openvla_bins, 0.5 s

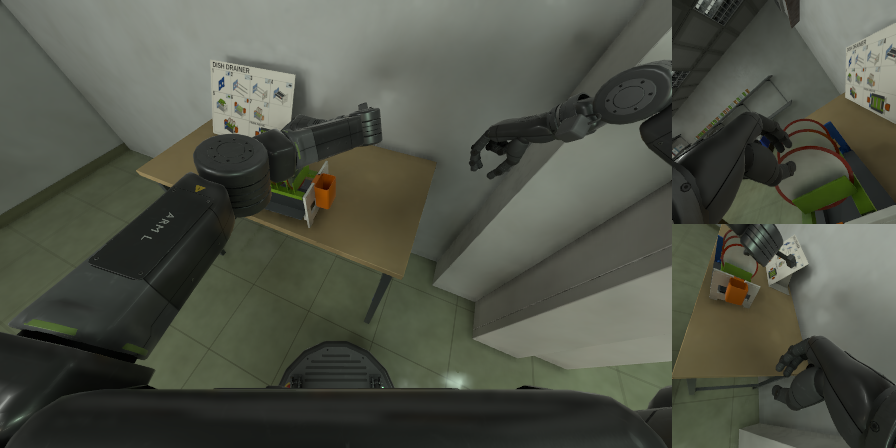R 335 -124 503, 0 59 81, -58 -66 48, 20, tips 14 29 125, 24 64 125, 6 64 125, -10 40 66, -22 39 60. L -112 -214 628, -52 35 78, 79 54 28, 20, tips 14 -29 125, 23 -64 125, 6 -64 125, -10 -40 66, -22 -39 60. Base. Head 0 52. Camera 627, 0 -59 -81

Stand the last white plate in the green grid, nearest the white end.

128 128 128 128 128 128 52 128 128 128 128 128 128 128 128 128 128 128 128 128 128 128 136 113 103 128 128 128 51 128 128 128 128 128 128 128 128 128 128 128 128 128 128 128 128 128 128 128 128
